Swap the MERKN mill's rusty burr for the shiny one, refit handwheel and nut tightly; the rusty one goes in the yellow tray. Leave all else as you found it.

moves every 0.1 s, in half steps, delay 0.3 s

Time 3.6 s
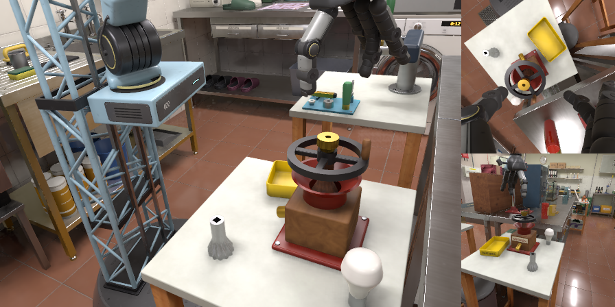C529 R543547395500600501592500539101t500432676i530619662m500556678r470619662e459432462

R481502471500542500500t500509500m500488500
R483502475498528499500t500509500m500495500
R487500484498514499500t500509500m500495500
Rt500509500m500496500
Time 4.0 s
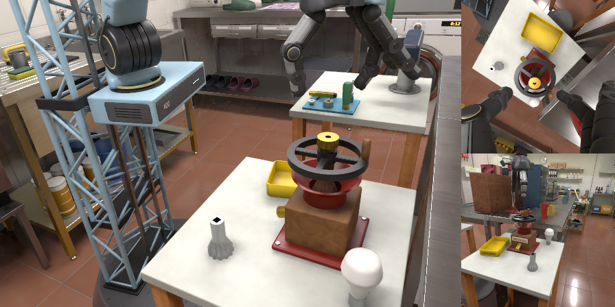C529 R538547389500600501600500504078t500442676i530619662m500543678r470619662e460432461

Rt500511500
Rt500512500
Rt500504499m500493499
Rt500501500m500500501
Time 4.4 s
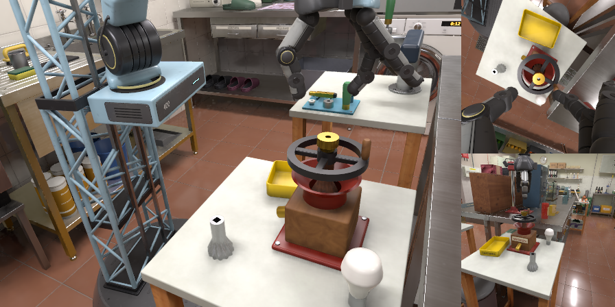C529 R536547387500600500600500498063t500452676i530619662m500537678r470619662e460432461

Rt500502500m500500501
R500508500t500505500
R500520500
R501544498t500504499i500505496m500493498r500505496
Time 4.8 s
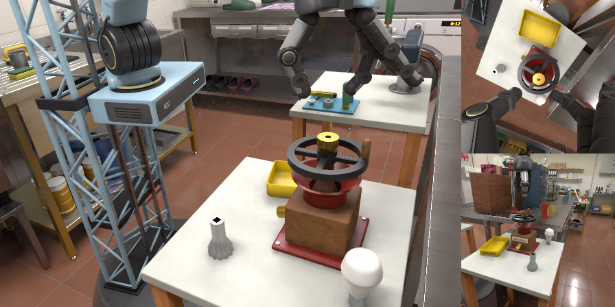C529 R536547387500600500600500498055t500457676i530619662m500535678r470619662e460432461

R502570501t500502500m500500499
R502584501m500501500
R502578501500502500500i500504496r500504496
R500560500
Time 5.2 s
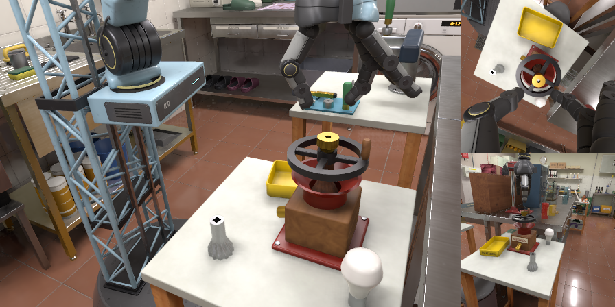C529 R537556387500600500600500498047t500462675i530621660m500532677r470621660e462434458

R500542500
R499524502i500504496r500504496
Ri500503497r500503497
R500500500
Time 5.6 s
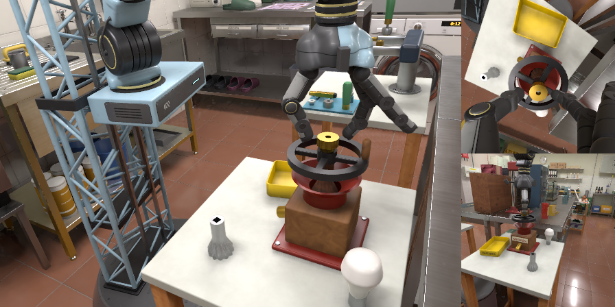C529 R537569387500600500600500497050t500462676i530621660m500535678r470621660e466437454

hold
Rm500499500
R500500500500498500500t500504500m500496500
R503502499t500507500m500492500
R503502499500498500500t500510500m500490500
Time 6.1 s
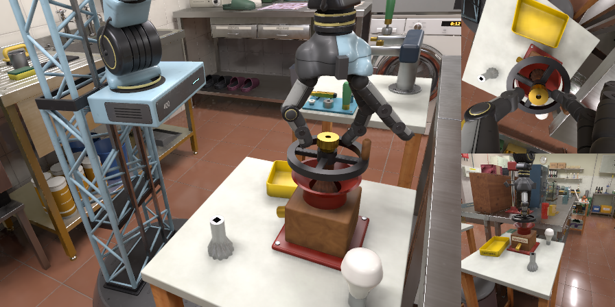C529 R537571387500600500600500497050t500462676i530620661m500535678r470620661e467437453

R501502498500498500500t500511500m500489500
R498500499500498500500t500505500m500495500
R500500500500496500500t500501500m500499500
R500500500500490500500t500510496i500502498m500482493r500502498
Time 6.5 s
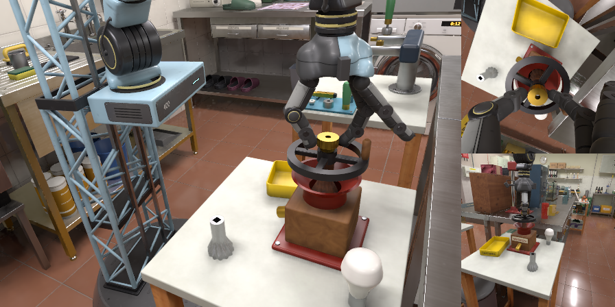C529 R537571387500600500600500499032t500470676i530620661m500526678r470620661e467437453

R500500500500482500500t500520492i500499501m500467485r500499501
R500500500500472500500t500527489i500495504m500459479r500495504
R500498500500464500500i500493505r500493505
R500498500500452500500t500527489i500492506m500459480r500492506
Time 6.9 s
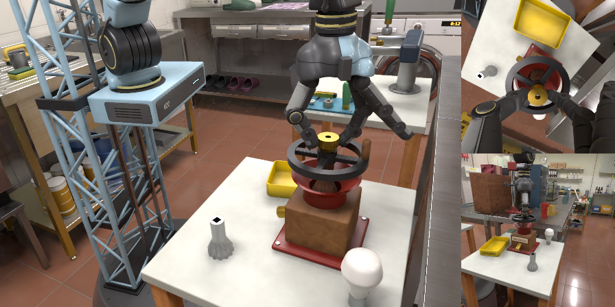C529 R537571387500600500600500506029t500472675i530619662m500524678r470619662e467437452

R500498500500440500500i500492505r500492505
R500498500500428500500i500492505r500492505
R498498499500416500500
R500498500500408500500i500493504m500460480r500493504
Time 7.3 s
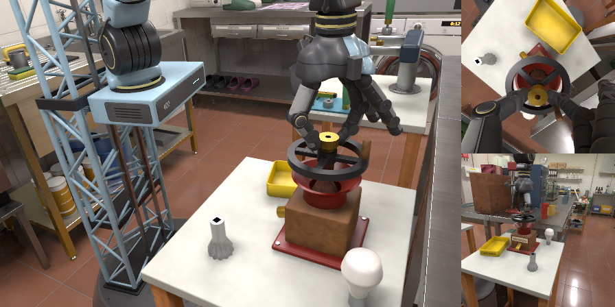C529 R537571387500600500592500538028t500473675i530611668m500524678r470611668e465437451

R500498500500406500500
R500498500500408500500i500495503r500495503
R500498500500408500500t500526489i500496502r500496502
R500498500500408500500
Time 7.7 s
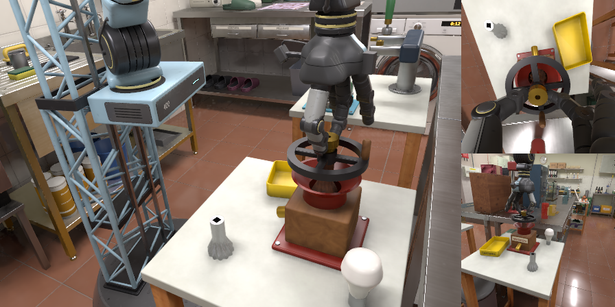C529 R537571387500600500551500586028t500473675i530602673m500524678r470602673e461438447

R500498500500408500500
R500498500500410500500i500498501r500498501
R500498500500438500500
R500498500498474499500
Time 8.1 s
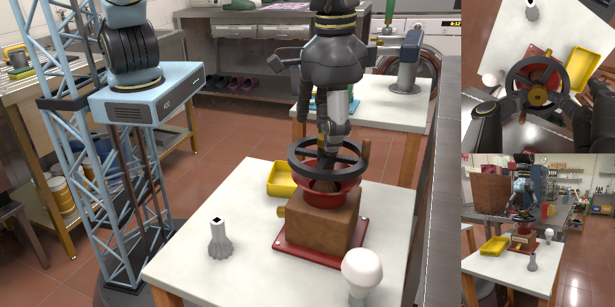C529 R537571387500600501487499599028t500473675i530598675m500524678r470598675e457439443

hold
hold
R500498500500502500500t500516495m500474490
R500498500500504500500t500503499m500495499
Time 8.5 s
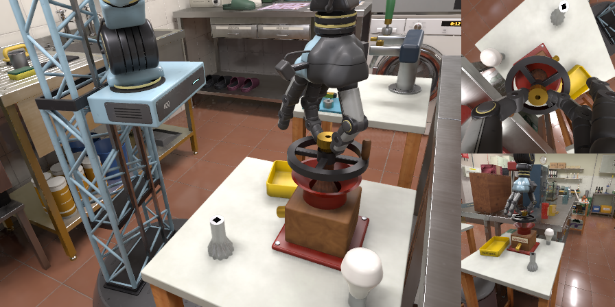C529 R537571387500600500460500592028t500473675i530597676m500524678r470597676e456439441

R501498498500508500500t500499500m500501500
R501500498500512500500
R500500500500522500500t500499500
R500500500500534500500m500499500
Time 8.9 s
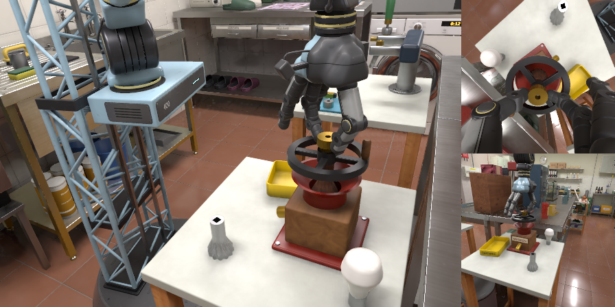C529 R537571387500600500462500593031t500472675i530597676m500526678r470597676e456439441

R500500500500558500500t500496500m500502500
R500500500500580500500t500493500i500512493m500506500r500512493
R502498501500590500500t500494500i500520488m500507499r500520488
R502498501500592500500t500497500i500520487r500520487
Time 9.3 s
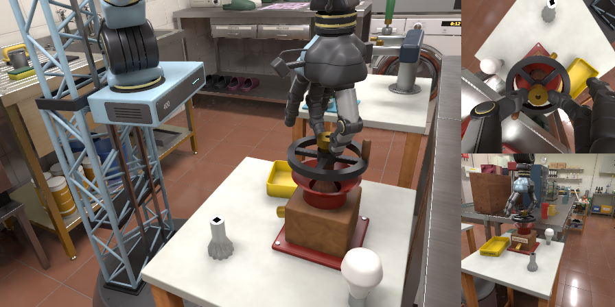C529 R537571386500600500488500599034t500470675i530597676m500527678r470597676e458439443

R500498500500592500500i500513490m500502500r500513490
R497498501500592500500i500506495r500506495
R499496502500592500500i500508493m500499500r500508493
R500496500500592500500m500499500
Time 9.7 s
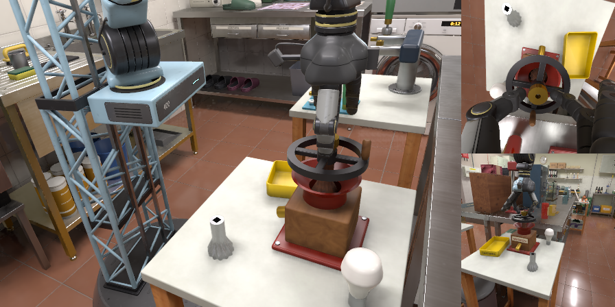C529 R537571386500600500552500586045t500465676i530616664m500534678r470616664e461438447

R500496500500592500500i500508493r500508493
R500496500500592500500i500505496r500505496
R500498500500592500500i500504496r500504496
R500500500500592500500i500501499r500501499
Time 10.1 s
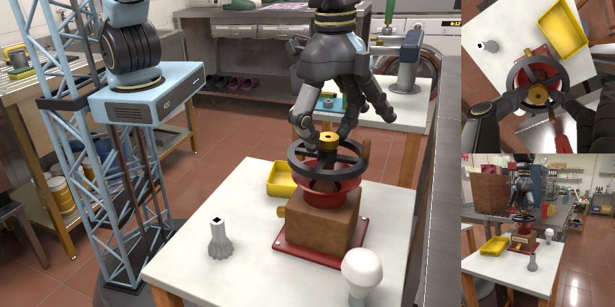C529 R537570387500600500594500535045t500465676i530621660m500533678r470621660e465437452

R500500500500592500500
R500500500500590500500
R502500501500590500500
R500500500502592501500
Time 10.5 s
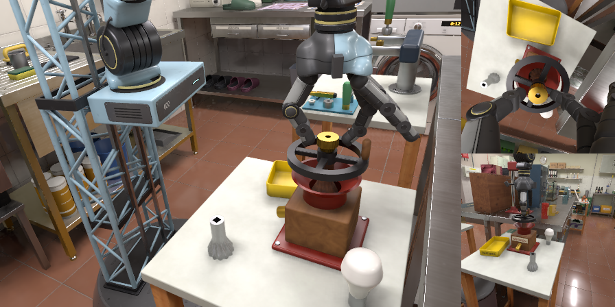C529 R537570386500600500595500468044t500465676i530625657m500533678r470625657e468437455

R499500502500592500500
R499502502500592500500
R501502503500592500500e512502510
R501502498500592500500
